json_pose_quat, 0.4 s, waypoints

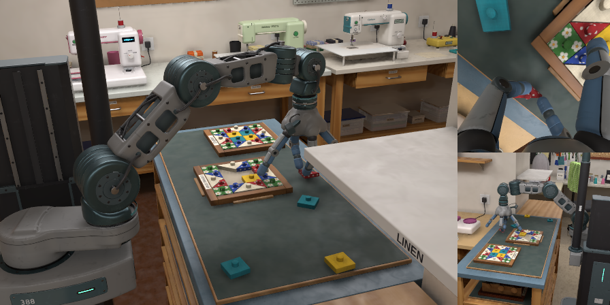R -15 642 44, 0 0 -100, -100 -3 0, 21, tips 0 -18 157, 112 0 148, 0 22 157, -113 0 147. Base. Camera 991 191 547, -89 23 -39, 26 96 -4
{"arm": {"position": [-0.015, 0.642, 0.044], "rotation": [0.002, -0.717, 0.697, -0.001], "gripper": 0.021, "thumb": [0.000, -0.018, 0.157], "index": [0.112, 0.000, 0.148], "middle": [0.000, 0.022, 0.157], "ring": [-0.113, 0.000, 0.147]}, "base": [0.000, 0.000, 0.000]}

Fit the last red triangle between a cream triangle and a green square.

{"arm": {"position": [-0.039, 0.590, 0.081], "gripper": 0.006, "thumb": [0.000, -0.014, 0.155], "index": [0.106, 0.000, 0.151], "middle": [0.000, 0.015, 0.154], "ring": [-0.108, 0.000, 0.150]}, "base": [0.000, 0.000, -0.001]}
